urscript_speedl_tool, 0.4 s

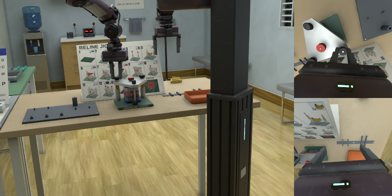R 93 198 1649, 0 100 0, 95 0 30, 110. L -153 283 1482, 0 100 0, -98 0 22, 26. Base. Camera 413, -1 26 97, 100 5 0

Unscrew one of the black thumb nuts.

speedl(in_tool([0.000, 0.000, 0.000, 0.00, 0.00, 0.00]), a=5) # right
rq_move(0) # right
speedl(in_tool([0.000, 0.000, 0.000, -0.01, 0.00, -1.42]), a=5) # left
rq_move(161) # left
set_base([0.000, 0.000, 0.000])
